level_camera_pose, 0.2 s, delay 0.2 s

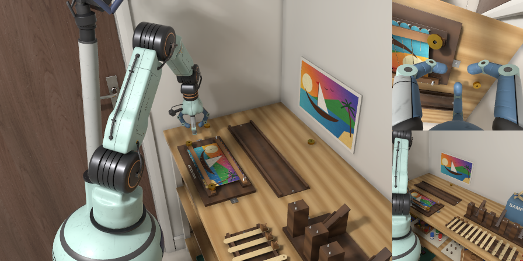R -91 844 1339, -1 100 3, -2 -3 100, 42, tips 0 -29 132, 24 14 132, -24 15 132. Base. Camera 1691, -5 54 84, 100 10 0
R477711585499600503498497600042t500500500i500500500m500500500 B500500500

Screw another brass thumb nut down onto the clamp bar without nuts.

R486712605499600506446495584041t500501500
